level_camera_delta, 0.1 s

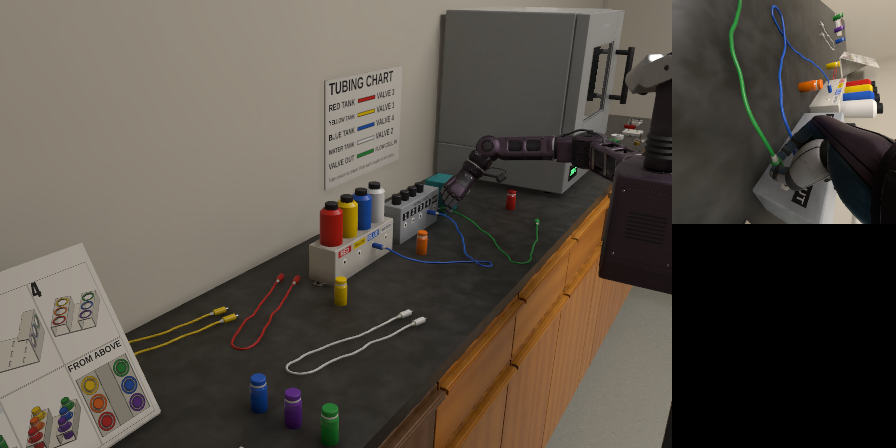R 326 596 1732, -34 85 41, -54 18 -82, 2, tips 13 29 104, 13 50 106, 6 37 55, -9 35 49, -19 35 44. Base. Camera 653, 0 35 94, 100 -1 0

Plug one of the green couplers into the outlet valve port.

R492500505499500499498t500507498i501493498m500500500r500500500l501500500 B500500500
